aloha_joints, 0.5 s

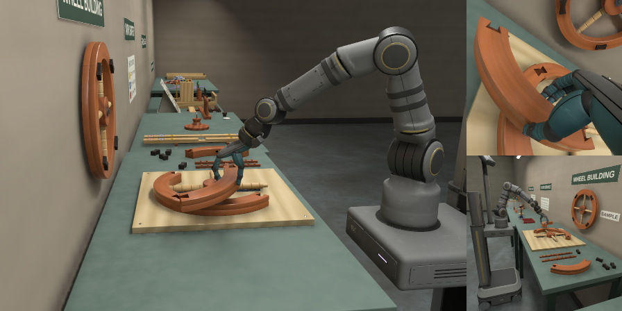R joints -31 16 -56 117 28 19 -15, 485 -157 111, -1 1 -100, 88 -47 -1, 39, tips 13 13 105, 18 65 105, 4 65 105. Torso joints 524. Base. Camera 632 911 463, -14 -96 -26, -99 14 1
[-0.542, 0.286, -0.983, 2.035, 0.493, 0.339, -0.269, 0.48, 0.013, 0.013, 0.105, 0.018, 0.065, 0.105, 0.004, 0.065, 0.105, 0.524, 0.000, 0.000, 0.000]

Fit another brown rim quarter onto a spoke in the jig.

[0.319, 0.281, -0.665, 1.945, 1.014, 0.771, -1.519, 0.30, 0.016, 0.048, 0.093, 0.017, 0.042, 0.099, 0.004, 0.052, 0.102, 0.524, 0.000, 0.000, 0.000]
